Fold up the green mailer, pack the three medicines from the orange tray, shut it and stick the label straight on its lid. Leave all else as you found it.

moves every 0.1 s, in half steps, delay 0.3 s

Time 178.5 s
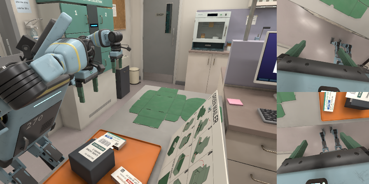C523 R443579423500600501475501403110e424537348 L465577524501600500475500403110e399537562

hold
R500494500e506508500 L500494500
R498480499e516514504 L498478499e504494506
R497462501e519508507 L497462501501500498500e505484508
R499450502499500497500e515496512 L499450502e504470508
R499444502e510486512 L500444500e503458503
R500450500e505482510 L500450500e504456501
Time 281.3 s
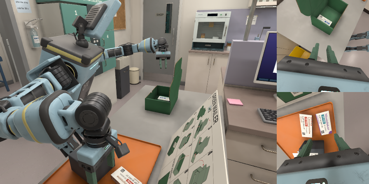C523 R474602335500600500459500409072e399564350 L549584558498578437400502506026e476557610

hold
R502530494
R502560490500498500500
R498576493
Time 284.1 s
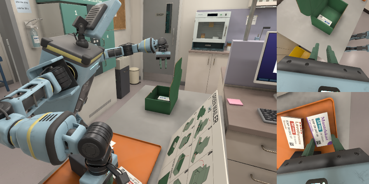C523 R474616333500600500460500408053e398565350 L549584558498578437400502506026e476557610

R534466592
R540490611
R540498615
R539500613
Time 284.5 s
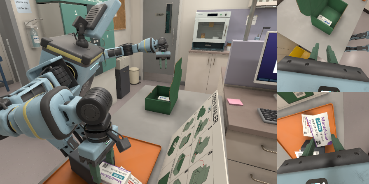C523 R476598339500600499460500408053e401563350 L549584558498578437400502506026e476557610

R539500613503500499500e552476504
R539500613e559466507 Le497496501
R540500615e568464513
R541500613e575466517
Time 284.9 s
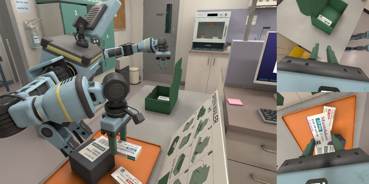C523 R484597363500600499460499408053e410559350 L549584558498578437400502506026e476557610

R540500615e581466524
R539500613e582462531
R539500613e586462538
R541500613e588466545
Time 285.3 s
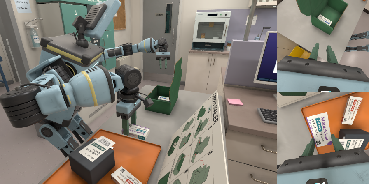C523 R493597390500600499460499408053e428550353 L549584558498578437400502506026e476556610

R541500613e589468554
R542500612
R542498610
R544500612
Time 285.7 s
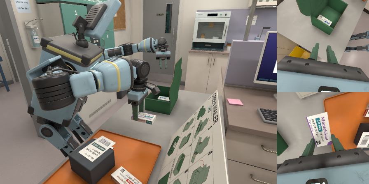C523 R501597411500600500460500408053e442544360 L549584558498578437400502506026e476556610

R544502610e577480584
R547502609
R549500608
R549502608
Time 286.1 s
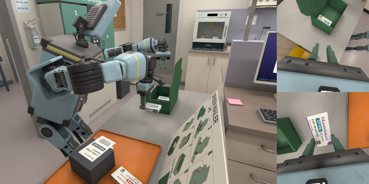C523 R509597436500600500460500408053e461539375 L549584558498578437400502506026e476557610

R549502608
R549502608e547502609
R547506603499500497500e539502608
R538534580
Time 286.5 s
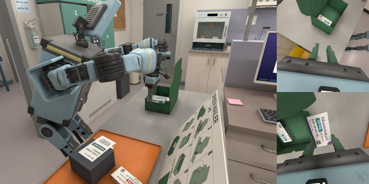C523 R519598459499600500460500408053e476538395 L549584558498578437400502506026e476557610

R525564554
R513588522
R505592504
R501578496
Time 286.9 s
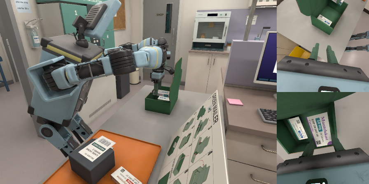C523 R529603482499600499460499408053e486542420 L549584559498578437400502506026e476557610

R501556498
R500530500
hold
hold
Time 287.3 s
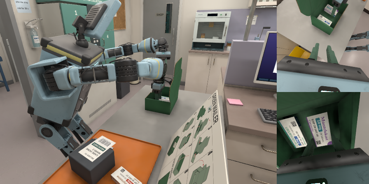C523 R530619484500600500460500408053e487550421 L549584558498578437400502506026e476557610

R501500498
R501500498500500500515
hold
hold
hold
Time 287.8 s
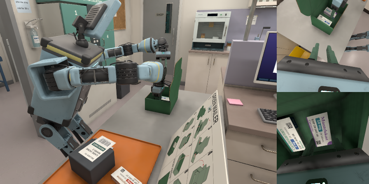C523 R530623484500600500460500408053e487552421 L549584558498578437400502506026e476556610

hold
hold
R500454500
R498406499e493448497
R495388492e488436491
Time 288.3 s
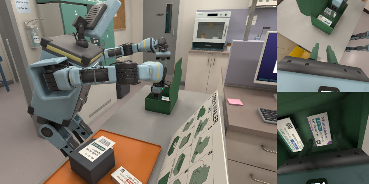C523 R530623484500600500460500408068e487552421 L549584558498578437400502506026e476557610

R486404475
R473442441
R459478410
R450496394
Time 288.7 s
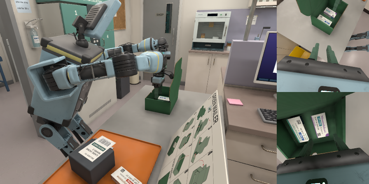C523 R529605483500600500460500408068e486543420 L549584558498578437400502506026e476557610

R448498393e452492395
R448498393e444494398
R450500394e438502402
R453504393501502503500e435510410
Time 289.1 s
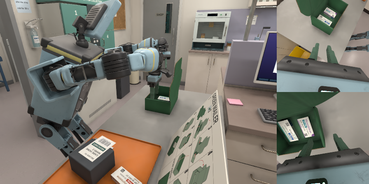C523 R521599464501600500460500408068e479538402 L549584558498578437400502506026e476557610

R458502390501504503500
R463500388499508502500
R464506386499510502500
R470504386499510502500
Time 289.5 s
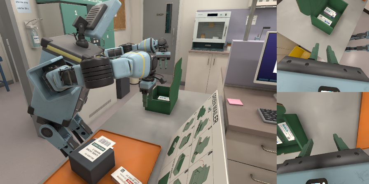C523 R511599441501600501459501409068e466538380 L549584558498578437400502506026e476557610

R472504385499512502500e420520445
R474506386500512500500e421518454
R474504388498512499500
R474506386497514501500
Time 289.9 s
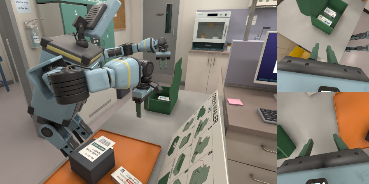C523 R504600416500600501453500412068e449543364 L549584558498578437400502506026e476557610

R474506386499514502500
R474506386500512500500
R474504386498512499500
R474504386498514499500
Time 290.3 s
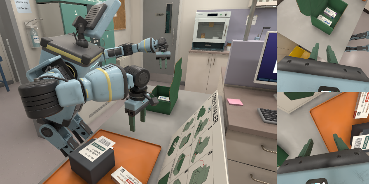C523 R498601392500600500444500417068e432549355 L549584558498578437400502506026e476556610

R476506387500514500500
R475506384499512502500
R476504393497512501500
R484502434
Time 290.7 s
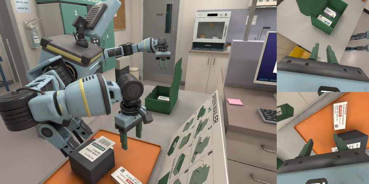C523 R493602367500600500437501423068e419555351 L549584558498578437400502506026e476556610

R496500477
hold
R501500503500500500500
R500506500
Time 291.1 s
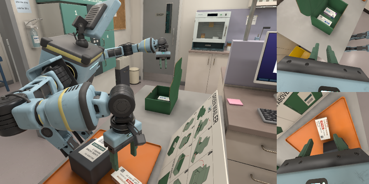C523 R489602349500600500432500427068e412558350 L549584558498578437400502506026e476556610

R500530496
R501556492500498500500
R501574492
R500576496
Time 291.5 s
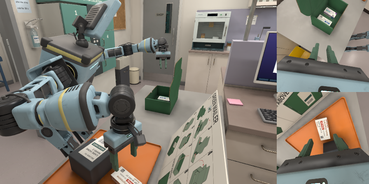C523 R489603349500600500432500427068e412558350 L549584558498578437400502506026e476556610

R498560499
R499542502
R500522500
hold
